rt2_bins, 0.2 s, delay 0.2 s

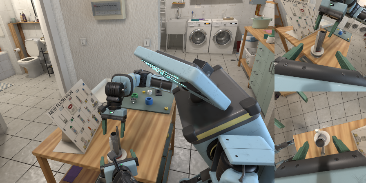R 507 -19 985, 8 35 -93, 97 -25 -1, 80. L 468 114 978, 28 -91 -30, -95 -30 2, 110. Base. Camera 327 641 1553, 7 -88 -47, -100 -5 -6

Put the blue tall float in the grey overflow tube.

0 121 106 143 133 126 125 71 128 128 128 128 128 128 0 128 128 128
